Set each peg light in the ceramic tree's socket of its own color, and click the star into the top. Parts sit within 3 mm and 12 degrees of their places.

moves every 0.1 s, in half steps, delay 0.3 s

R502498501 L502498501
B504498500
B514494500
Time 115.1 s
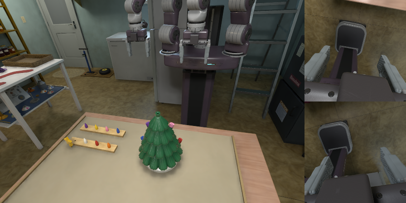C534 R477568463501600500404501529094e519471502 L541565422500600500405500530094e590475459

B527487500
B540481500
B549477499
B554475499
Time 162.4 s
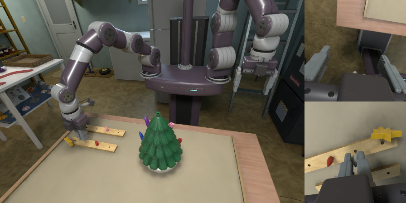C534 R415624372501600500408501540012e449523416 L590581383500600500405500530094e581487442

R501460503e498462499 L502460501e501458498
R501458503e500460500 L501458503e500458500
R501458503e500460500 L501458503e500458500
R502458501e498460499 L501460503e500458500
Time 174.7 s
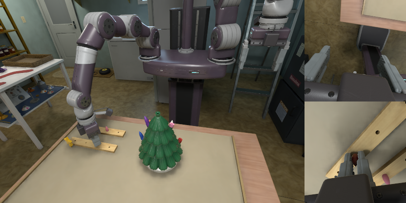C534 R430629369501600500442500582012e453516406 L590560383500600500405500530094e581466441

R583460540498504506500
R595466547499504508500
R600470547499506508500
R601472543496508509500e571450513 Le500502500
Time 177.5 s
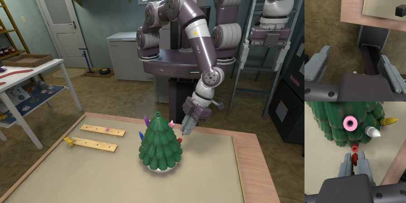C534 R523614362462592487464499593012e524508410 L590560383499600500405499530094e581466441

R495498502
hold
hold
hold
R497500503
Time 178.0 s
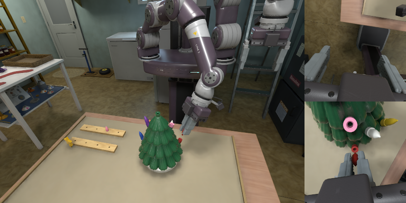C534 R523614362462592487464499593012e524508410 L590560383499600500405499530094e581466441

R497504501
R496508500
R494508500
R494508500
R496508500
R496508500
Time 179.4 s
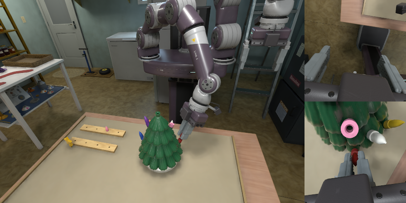C534 R521620361462592487464499593012e523512408 L590560383499600500405499530094e581466441

hold
hold
R497502501500502500517
hold
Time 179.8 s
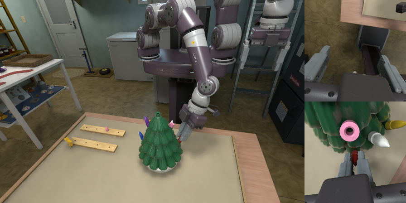C534 R520621361462592487464499593012e523513407 L590560383499600500405499530094e581466441

R497500501500500500500
hold
R505486504
R512470507
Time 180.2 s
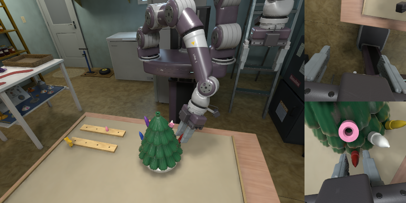C534 R520622361462592487465499594029e523513407 L590560383499600500405499530094e581466441

R521454513
R527446518
R532452533503498499500
R535466552504498495500
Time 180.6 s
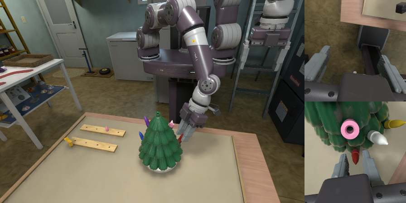C534 R522618361462592487464499593029e524510409 L590560383499600500405499530094e581466441

R520480565504498495500
R494490571504496495500
R461496571505496493500
R431498566506496492500
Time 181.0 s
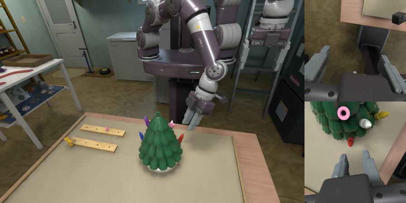C534 R529609369464593487463498593029e526502416 L590560383499600500405499530094e581466441

R412500558508494491500
R403500550508494491500
R400502542507494490500e434468502 Le500502500
R397502537507494490500
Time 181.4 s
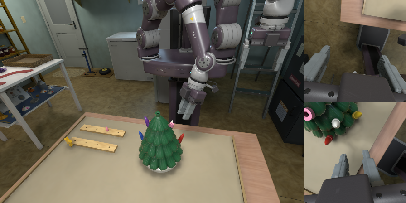C534 R520608383469595489460498592029e518493422 L590560383499600500405499530094e581466441

R395504532508494491500
R396506525508492491500
R396506519507492490500
R394508514507494490500
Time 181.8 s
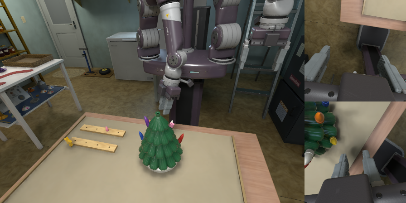C534 R500608392478597492455497589029e503487422 L590560383499600500405499530094e581466441

R393512507507494490500
R393514500506494492500
R393516496504494491500
R394516490504494491500
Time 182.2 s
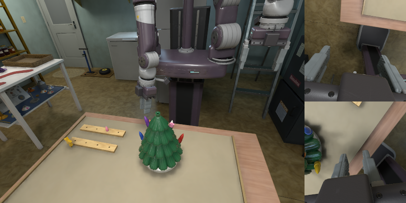C534 R478610396487599496450497587029e485486419 L590560383499600500405499530094e581466441

R395520486503494493500
R397522482503494493500
R406526482503494493500
R419530481502496494500
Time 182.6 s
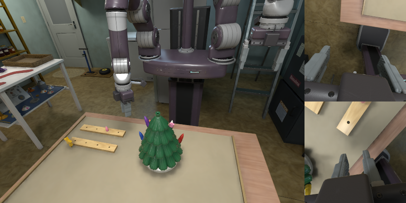C534 R459613395494600498447499585029e470489416 L590560383499600500405499530094e581466441

R441532486501496498500
R468530493
R488520497
hold
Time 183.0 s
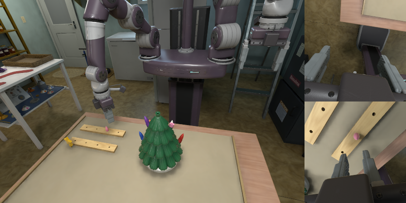C534 R440619392500600500444500583029e455497415 L590560383499600500405500530094e581466441

R499500502500500500500
hold
hold
hold
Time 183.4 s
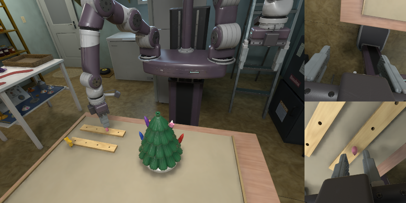C534 R435624391500600500443500582029e452502414 L590560383500600500405500530094e581466442

hold
R502498501
R504498502
R504498502
hold
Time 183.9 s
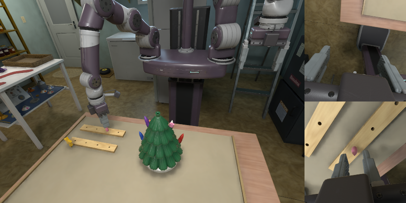C534 R435624391501600500443500582029e452502414 L590560383500600500405500530094e581466441

hold
R502512501
R502526501
R502532501
R500532500
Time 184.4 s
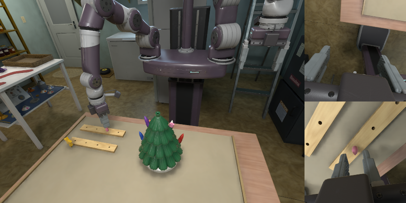C534 R436624391501600500443500582029e452502414 L590560383500600500405500530094e581466441

R500526500
R501516503
R501506503
hold
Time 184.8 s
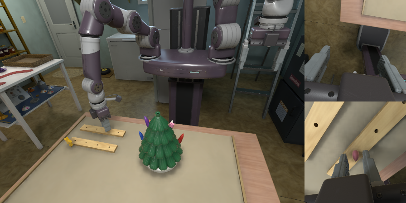C534 R436630390501600500443500582029e450507411 L590560383500600500405500530094e581466441

hold
R502498501500500500470
hold
hold
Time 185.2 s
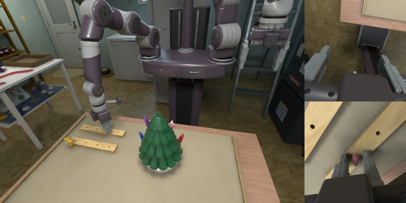C534 R436633391501600500443500582029e450509410 L590560383500600500405500530094e581466442

hold
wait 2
R499478502
R502458501
R515448500499502502500
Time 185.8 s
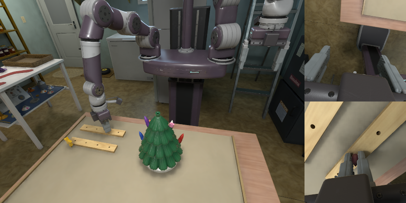C534 R436633391501600500443500582012e450509410 L590560383500600500405500530094e581466442

R534446497498502504500
R558446492498502506500
R578448490497502507500
R593450491496504509500
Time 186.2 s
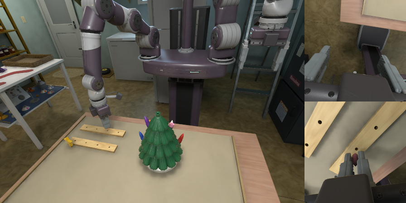C534 R438625390500600500443500582012e452503412 L590560383500600500405500530094e581466442

R596452493494504508500
R596452495493504510500
R595452497493504510500
R594450499493504510500
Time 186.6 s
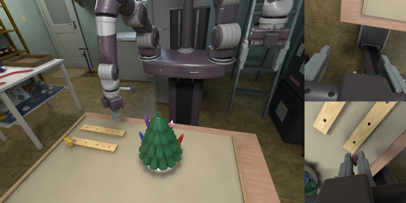C534 R454614387493600497445498584012e466493414 L590560383500600500405500530094e581466441

R593450500492504509500
R593448500491504511500
R592448498493504512500
R590450488493504510500
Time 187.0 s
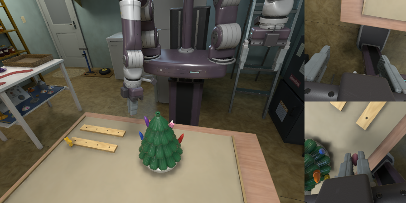C534 R473603386485599493447498585012e484484418 L590560383500600500405500530094e581466441

R591452480493504510500
R589458464493504510500
R586466452493504510500
R579478436492504508500
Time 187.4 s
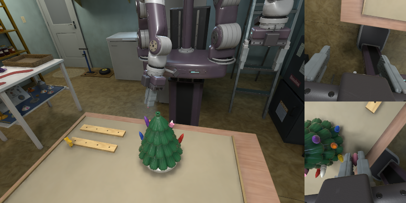C534 R492593383475596488450498587012e498478426 L590560383500600500405500530094e581466441

R570490427492502508500
R550504432493502506500
R533516442494502504500
R512522462
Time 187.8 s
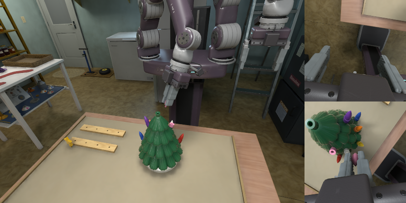C534 R511587370467593485453498588012e511483423 L590560383500600500405500530094e581466442

R497522481497500501500
R493514495
hold
hold
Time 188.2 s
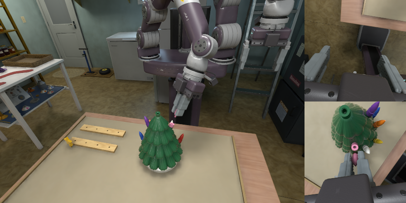C534 R515591360464592483454498589012e515490417 L590560383499600500405500530094e581466442

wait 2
R497498503
R495498502
R495498502
hold
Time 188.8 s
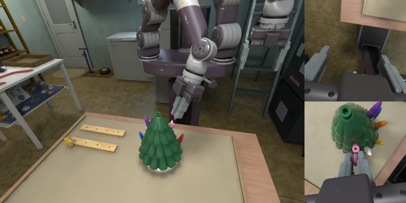C534 R515592360464592483454498589012e515490416 L590560383499600500405499530094e581466441

hold
hold
R497500503
R497504503
R495508502500498500500
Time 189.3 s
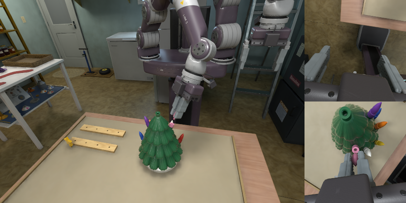C534 R514592360464592483454498589012e515490416 L590560383499600500405499530094e581466441

R496508500
R496508500
R496508500
R496508500
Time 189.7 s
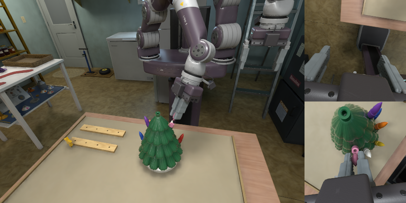C534 R514593360464592483453498588012e515490416 L590560383499600500405499530094e581466441

R496508500
R496508500
R494508500
R494508500
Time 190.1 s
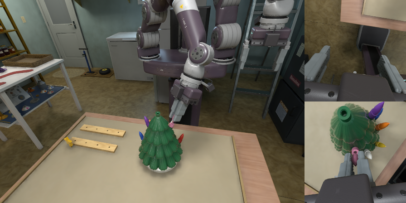C534 R513595360464592483453498588012e515492415 L590560383499600500405499530094e581466441

R496508500
R494510500
R494508500
R496504500
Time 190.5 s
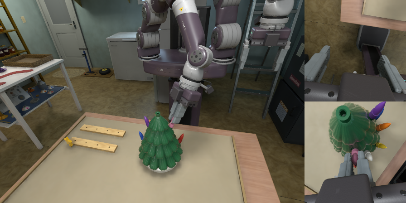C534 R512597359464592483453498588012e515493413 L590560383499600500405499530094e581466441

hold
R497500501
hold
hold
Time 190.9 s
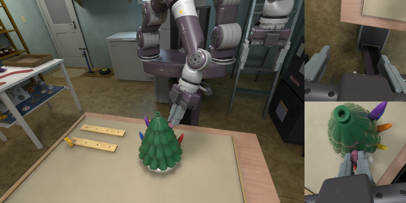C534 R512599359464592483453498588012e515494413 L590560383499600500405499530094e581466441

R497500501500500500517
hold
hold
hold
R504486506
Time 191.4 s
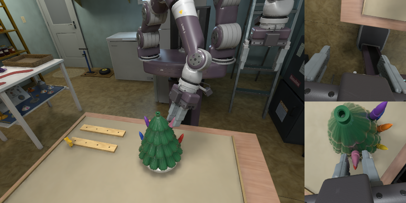C534 R512599359464592483453498588029e515494413 L590560383499600500405499530094e581466441

R511466511
R515450517498502499500
R513444525499504497500
R496448540500506496500
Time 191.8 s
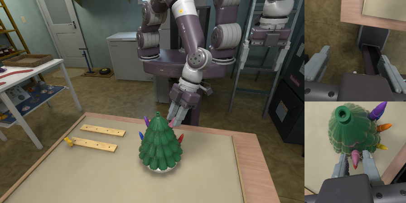C534 R513596360464592483453498588029e515492414 L590560383499600500405499530094e581466441

R469458558499510493500
R437474567497516492500
R411492560498520490500
R397508543498522488500
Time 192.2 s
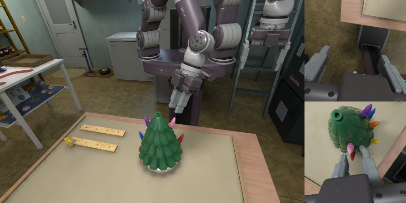C534 R512585367466593483457501590029e512483423 L590560383499600500405499530094e581466441

R390520523499524487500
R388528507501524487500
R390530497501526487500
R390532493499526487500
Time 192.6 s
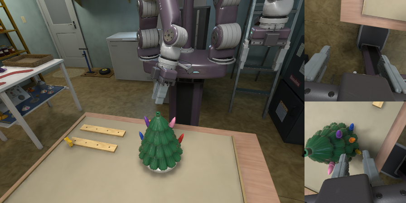C534 R496585376471594485469506595029e503478429 L590560383499600500405499530094e581466441

R392534489498526488500
R391534486498526488500
R391534484499528487500
R391532484501528487500
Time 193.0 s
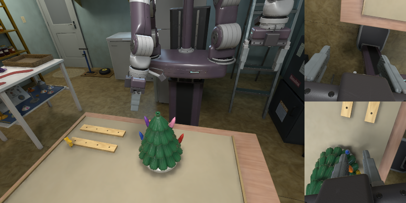C534 R473592376479597489488508599029e490479425 L590560383499600500405499530094e581466441

R391532484500526489500
R391532484502526490500
R391530486502526490500
R390528488502526490500
